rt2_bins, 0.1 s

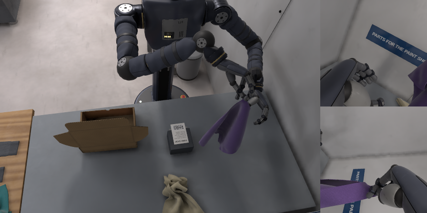R 610 128 530, 75 2 -66, 19 95 23, 0, tips 10 64 116, 21 44 123, 4 72 127, -13 68 122, -28 83 110. L 583 281 274, 63 -68 -39, -77 -62 -15, 40, tips 15 -19 124, 21 -74 125, 4 -74 125, -13 -75 121, -28 -76 109. Base. Camera 986 -212 1196, -49 9 -87, 14 99 3

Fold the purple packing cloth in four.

0 133 129 128 128 128 125 255 128 128 128 128 128 128 128 128 128 128 128 128 128 128 128 124 128 127 119 132 131 149 128 128 128 128 128 128 128 128 128 128 128 128 128 128 128 128 128 128
